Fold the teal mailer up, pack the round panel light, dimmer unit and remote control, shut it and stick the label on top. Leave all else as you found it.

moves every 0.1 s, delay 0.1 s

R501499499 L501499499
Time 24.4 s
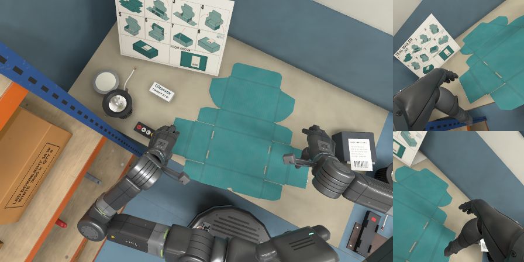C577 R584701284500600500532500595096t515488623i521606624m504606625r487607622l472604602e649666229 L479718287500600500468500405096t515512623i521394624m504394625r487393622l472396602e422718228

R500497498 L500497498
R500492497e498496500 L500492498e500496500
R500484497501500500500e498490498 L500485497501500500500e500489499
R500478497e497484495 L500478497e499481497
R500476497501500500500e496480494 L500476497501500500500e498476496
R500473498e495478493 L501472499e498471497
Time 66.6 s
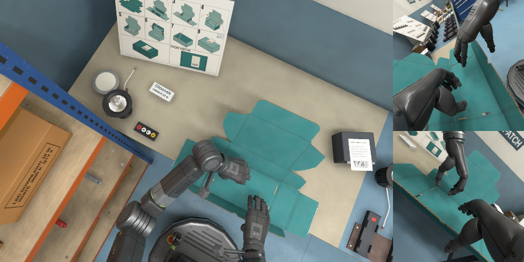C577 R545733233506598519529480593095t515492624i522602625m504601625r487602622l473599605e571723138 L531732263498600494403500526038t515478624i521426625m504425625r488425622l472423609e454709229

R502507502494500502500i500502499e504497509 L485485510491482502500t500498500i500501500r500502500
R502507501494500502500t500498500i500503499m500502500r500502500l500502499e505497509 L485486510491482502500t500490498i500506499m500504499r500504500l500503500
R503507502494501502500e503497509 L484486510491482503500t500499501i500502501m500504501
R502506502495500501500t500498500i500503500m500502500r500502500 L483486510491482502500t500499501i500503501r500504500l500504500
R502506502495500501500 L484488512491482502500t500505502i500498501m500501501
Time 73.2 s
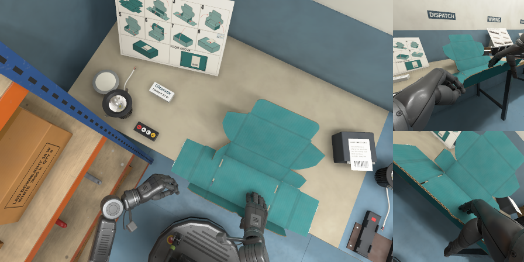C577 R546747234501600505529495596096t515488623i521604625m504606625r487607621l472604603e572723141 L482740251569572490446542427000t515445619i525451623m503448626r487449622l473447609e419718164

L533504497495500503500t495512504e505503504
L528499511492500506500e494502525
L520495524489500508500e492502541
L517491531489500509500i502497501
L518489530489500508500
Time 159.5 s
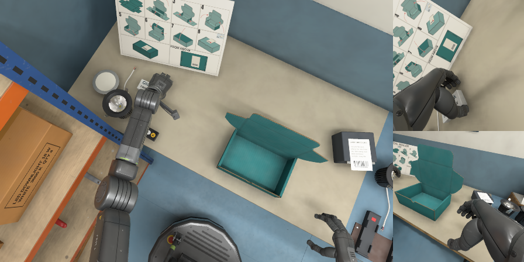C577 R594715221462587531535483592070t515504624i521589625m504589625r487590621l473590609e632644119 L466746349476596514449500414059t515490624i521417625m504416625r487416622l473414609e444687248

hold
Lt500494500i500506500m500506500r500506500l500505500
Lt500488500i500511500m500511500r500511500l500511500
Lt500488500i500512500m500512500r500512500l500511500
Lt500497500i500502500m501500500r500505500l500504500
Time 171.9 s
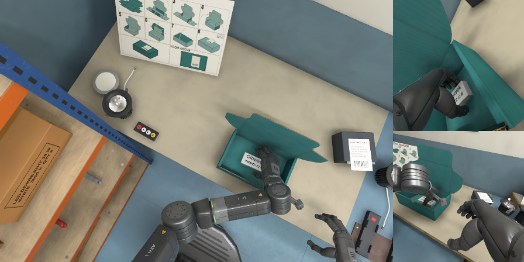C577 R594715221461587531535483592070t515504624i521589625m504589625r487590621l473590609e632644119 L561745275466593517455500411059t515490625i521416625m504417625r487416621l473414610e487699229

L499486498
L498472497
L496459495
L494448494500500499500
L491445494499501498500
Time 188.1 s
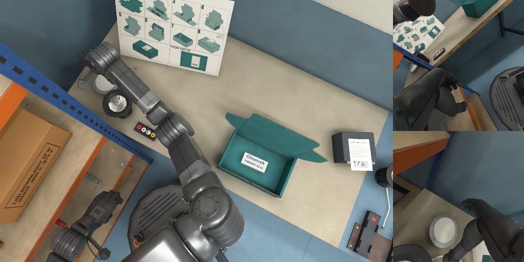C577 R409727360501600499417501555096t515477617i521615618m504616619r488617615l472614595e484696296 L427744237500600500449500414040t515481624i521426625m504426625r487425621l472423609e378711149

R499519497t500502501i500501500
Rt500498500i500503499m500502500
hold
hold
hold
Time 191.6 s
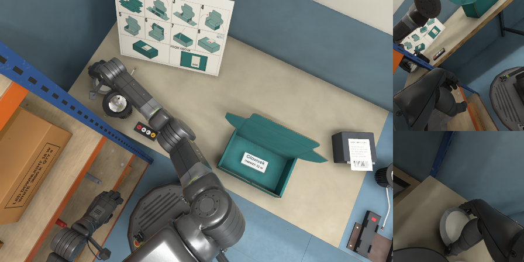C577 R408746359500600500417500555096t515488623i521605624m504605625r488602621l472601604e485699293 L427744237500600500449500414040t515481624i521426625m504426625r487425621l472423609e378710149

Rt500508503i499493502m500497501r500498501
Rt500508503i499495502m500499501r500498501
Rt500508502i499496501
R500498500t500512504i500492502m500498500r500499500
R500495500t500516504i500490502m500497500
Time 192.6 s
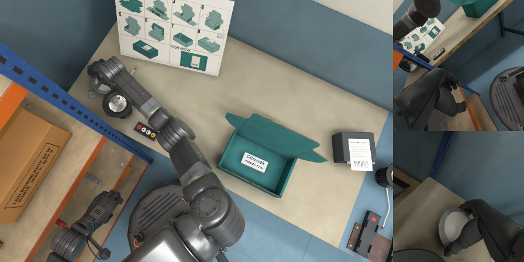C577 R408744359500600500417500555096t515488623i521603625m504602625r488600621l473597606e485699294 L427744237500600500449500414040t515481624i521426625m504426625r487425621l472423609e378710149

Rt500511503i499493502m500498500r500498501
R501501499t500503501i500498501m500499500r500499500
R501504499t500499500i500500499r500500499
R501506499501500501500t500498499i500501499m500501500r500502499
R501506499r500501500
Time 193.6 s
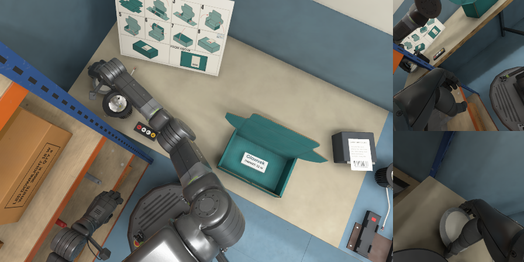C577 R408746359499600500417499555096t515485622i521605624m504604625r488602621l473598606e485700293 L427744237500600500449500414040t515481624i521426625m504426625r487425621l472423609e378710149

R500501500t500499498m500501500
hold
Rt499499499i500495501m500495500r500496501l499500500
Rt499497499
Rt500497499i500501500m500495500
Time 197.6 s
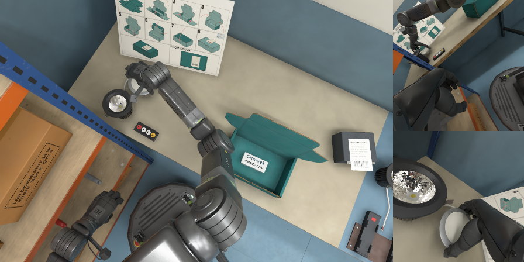C577 R445742356498600502422497562096t516486622i521601625m504599626r488598622l473594607e517711286 L427744237500600500449500414040t515481624i521426625m504426625r487425621l472423609e378710149

hold
R499499500r501497500
Rt498509501i499488502r501498500
Rt498508501i499489502m500497500
Rt498507501i499490502 B497502497
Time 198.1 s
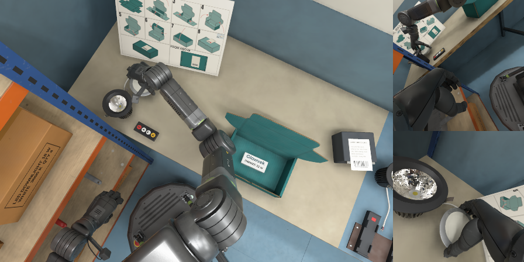C577 R446742356498600501421498562096t516486622i521601625m504599626r487598622l473594607e518711286 L427744237500600500449500414040t515481624i521426625m504426625r487425621l472423609e378710149

Rt498510502i499486502m500496500r501497501 B488506489
Rt498511502 B475513477
B462520466
Rt498511502r501498500 B452527457
B446530452
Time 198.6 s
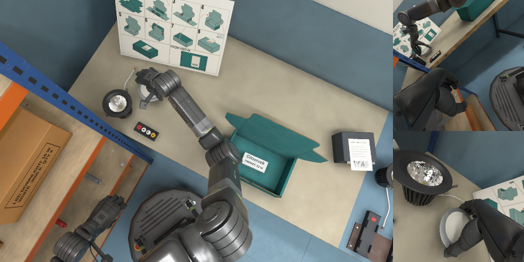C577 R454743351498600501424498565096t515486622i521601625m504599626r488598622l473595607e525711273 L430744233500600499446500416040t515481624i521426625m504426625r487425621l472423609e378710144

Rt498508501i499488502r501498500 B445531450
Rt498507501i499490502m500498500 B449529453
Rt498506501 B454526458
Rt498510502i499487503m500496501 B464520467
Rt498511502i499486503 B476513478
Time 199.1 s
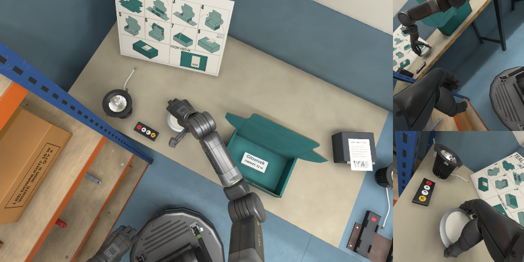C577 R486742317498600502437497578096t515486622i521601625m504600626r488598622l473595607e541711234 L441744205500600500431500427040t515481624i521426625m504426625r487425621l472423609e374710131

B490506490
R500502504499500499500i499485502r500497500
hold
hold
Rt498510502i500487502
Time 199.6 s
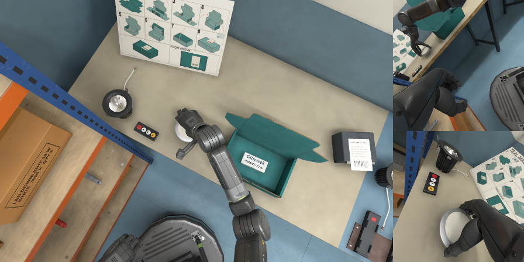C577 R492743311499600501440499580096t515486622i521601625m504599626r488598622l473595607e543711224 L442744200500600500429500430040t515481624i521426625m504426625r487425621l472423609e373710128

hold
Rt499509502i499488503m501497500
R499499500t499508502
hold
Rt499510502i499486502r501497501
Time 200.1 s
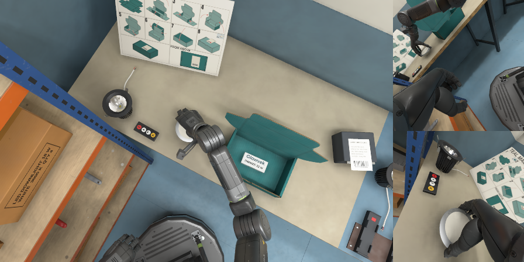C577 R492742310499600502440498580096t515486622i521601625m504599626r488598622l473595607e543711224 L442744200500600500429500430040t515481624i521426625m504426625r487425621l472423609e373710128

Rt499512502i499486502m500497500
R501492498500499500500
R503482495500498500500r500498500
R506470492500497500500
R508463489500496500500
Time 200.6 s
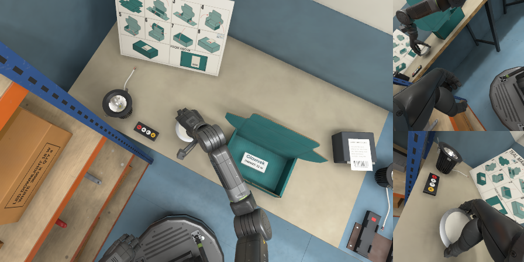C577 R493740310499600501439498579096t515486622i521601625m504599626r488598622l473595607e544710224 L442744200500600500429500430040t515481624i521426625m504426625r487425621l472423609e373710128

R515462487501495501500
R522467483500495501500t499509502i499487502
R530477480500496500500
R535485479500497500500
R537492479499497500500
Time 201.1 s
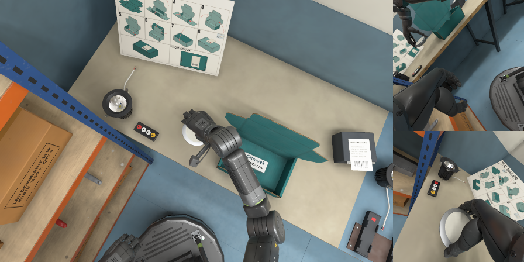C577 R501724302498600502434497575096t515486622i521601625m504599626r487598622l473595607e554707223 L442744200500600500429500430040t515481624i521426625m504426625r487425621l472423609e373710128

R538494479499497500500
R538495479499496500500e527497477
R538495479500496499500t499509502
R538497480500497499500i499488502
R538498481500497499500
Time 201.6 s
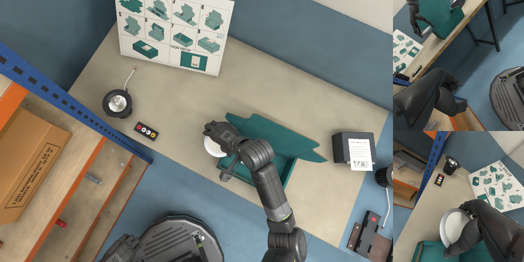C577 R521721292498600502429497571096t515485622i521600625m504599626r487598622l473595607e569705212 L443744200500600500429500430040t515481624i521426625m504426625r487425621l472423609e373711128

R539500480499496500500
R539500481499496500500
R539501481499497500500
R539501481499497499500
R535501482499496499500
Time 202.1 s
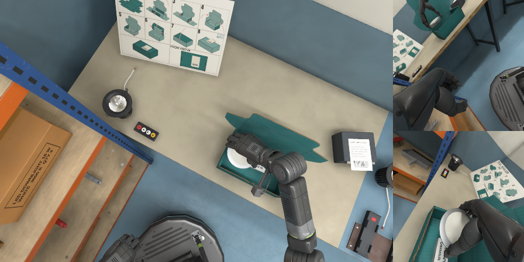C577 R541721282498600502425497567096t515485622i521600625m504599626r487598622l473595607e579703198 L443744200500600500429500430040t515481624i521426625m504426625r487425621l472423609e373711128

R531500485
R521500489500498500500
R510499495
hold
hold
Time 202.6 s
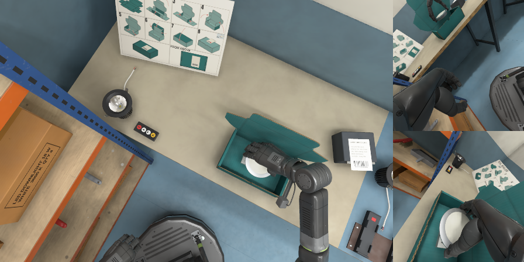C577 R554722275498600502423497563096t515485622i521600625m504599626r487598622l473595607e582702190 L443744200500600500429500430040t515481624i521426625m504426625r487425621l472423609e373711128

hold
hold
hold
R498499501
hold
hold
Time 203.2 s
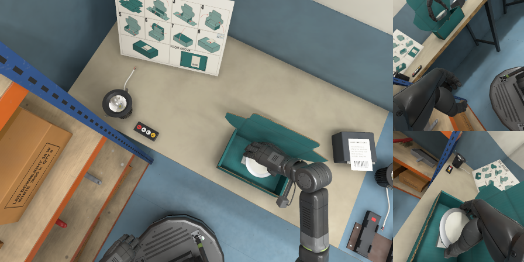C577 R554722275498600502423497563096t515485622i521600625m504599626r487598622l473595607e582702191 L443744200500600500429500430040t515481624i521426625m504426625r487425621l472423609e373711128

hold
R499510502500498500500
R499522503500497500500
R499531504500496500500
R499531504500496499500
R499527503500497499500e492507500
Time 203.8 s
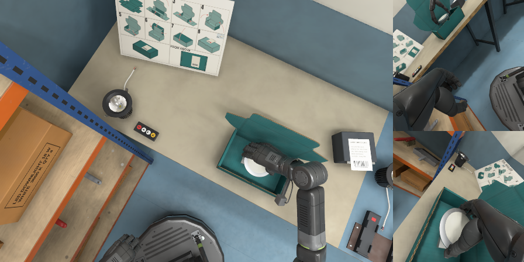C577 R554729276498600502420497561096t515485622i521600625m504599626r487598622l473595607e581703190 L443744200500600500429500430040t515481624i521426625m504426625r487425621l472423609e373711128

R499521502500498500500
R499515501
R499512501
hold
R499502500
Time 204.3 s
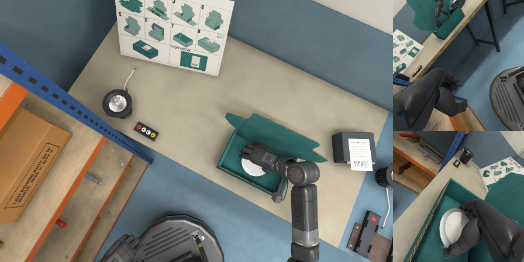C577 R554740277498600502419497558096t515485622i521600625m504599626r487598622l473595607e578706190 L443744200500600500429500430040t515481624i521426625m504426625r487425621l472423609e373710128

R499501500t500510502m500497500r501497501
Rt500512502i499487502
Rt500511502
R499499501r501498500
hold
Rt499510502
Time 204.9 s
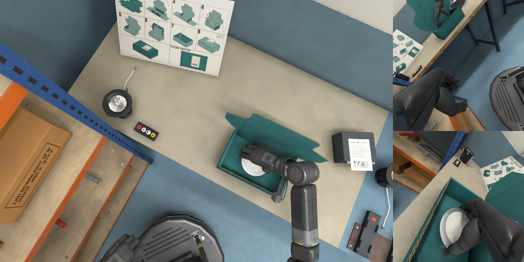C577 R554740277498600501418498558096t515486622i521601625m504599626r488598622l473595607e578706190 L443744200500600500429500430040t515481624i521426625m504426625r487425621l472423609e373710128

hold
R499499500500500500500
hold
R499499501
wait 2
Rt499505501i500494501m500498500r500499500l500501500
Rt499500500i500500501m500500501r500501500l500501500
Rt500499500i500501500m500501500
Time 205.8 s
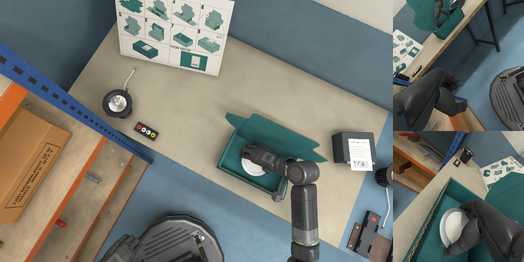C577 R554740277498600501418498558096t516486622i522601625m504599626r488598622l473595607e578706190 L443744200500600500429500430040t515481624i521426625m504426625r487425621l472423609e373710128

Rt500498500i500501500m500502500r500502500l500501499
Rt500499500i499500500m500502500r500502500l500502499
Rt501500500i500503499m500503500r500503500l500504498
R499500500t500498498i500511495m500508497r500509498l499510495
Rt500494495i500514493m500513494r500514495l499517490
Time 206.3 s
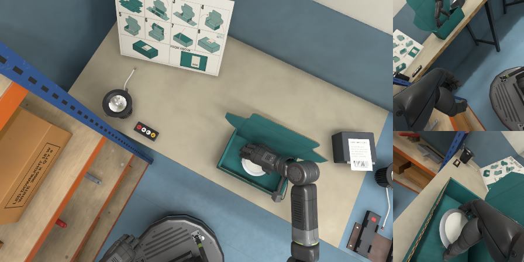C577 R554740277498600501418498558096t516481621i521603625m504603626r488602622l473595607e578706190 L443744200500600500429500430040t515481624i521426625m504426625r487425621l472423609e373710128

Rt499493495i500512493m500512494r500513495
Rt499497498i500509495r500509496
R498496500t501500500
R498490499i500501499l499504497
R498477498500501500500t502501500
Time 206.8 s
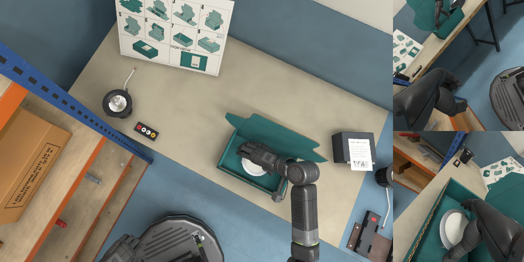C577 R554739277498600501418497558096t516476617i521616619m504616620r488617616l473609599e578706190 L443744200500600500429500430040t515481624i521426625m504426625r487425621l472423609e373710128

R498462498500503500500t500501500l499504497
R499454493500507500500t498503501i500498501m500498501r500498501l499501499
R499456485500514500500t498504502i500496502
R499465477500519500500t499500500i500497501m500498501r500496502l500498501
R499473473499522500500t500503501r500496502l500497502
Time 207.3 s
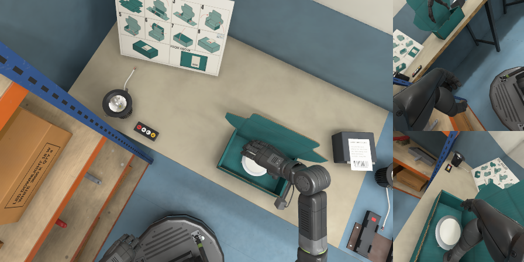C577 R554723274498600502425497566096t515479618i521614620m504615620r488616617l472612597e581703189 L443744200500600500429500430040t515481624i521426625m504426625r487425621l472423609e373710128

R499480474499522500500t500512504i500494502m500496501r500495503l500496503
R499484476499521500500t500501500i500500501m500498501r500498501
R499488483500515500500t500501502i500499502m500496503r500498501
R499494491500508500500t500498500i500500501
R499498498t500501501
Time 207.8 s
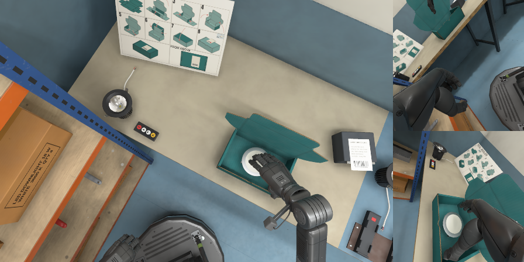C577 R554712261499600503453497588096t515483620i521611622m504611623r488611620l472608600e579706177 L443744200500600500429500430040t515481624i521426625m504426625r487425621l472423609e373710128

Rt500512503i500491503m500496501
Rt500500501i500499500m500499500
hold
Rt500495499
Rt501500500i500501501
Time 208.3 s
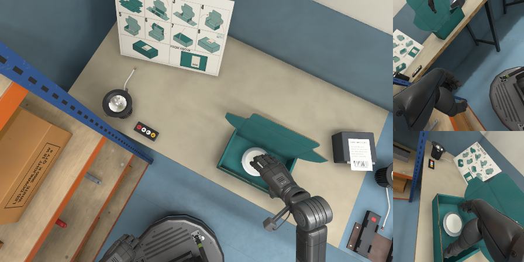C577 R554712261498600503454497589096t515485622i521608623m504608624r488610620l472608600e578706176 L443744200500600500429500430040t515481624i521426625m504426625r487425621l472423609e373710128

Rt500502501i500498502m500499501r500498501l500499501
Rt500502501m500498502r500497502l500498502
Rt500502501l500497502
hold
Rm500499500
